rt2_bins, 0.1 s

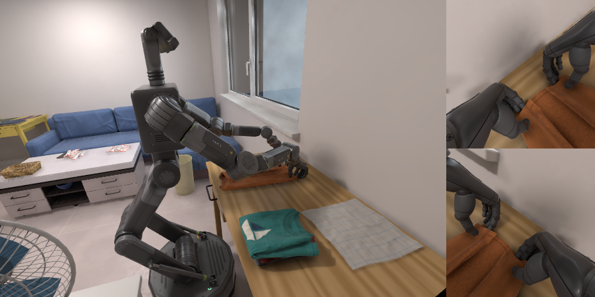R 615 -69 778, -9 23 -97, 98 20 -5, 19, tips 15 28 125, 21 61 126, 4 64 125, -12 68 121, -28 65 109. L 624 53 778, -12 -21 -97, -96 29 5, 20, tips 15 -26 124, 21 -61 126, 4 -63 125, -12 -66 121, -28 -70 110. Base. Camera 60 -916 1362, 19 90 -39, 97 -23 -7

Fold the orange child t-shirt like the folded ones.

0 127 128 128 128 128 128 229 128 129 128 128 127 128 128 127 128 128 127 128 128 127 128 128 128 128 128 128 128 222 128 127 128 128 129 128 128 129 128 128 129 128 128 129 128 128 128 128
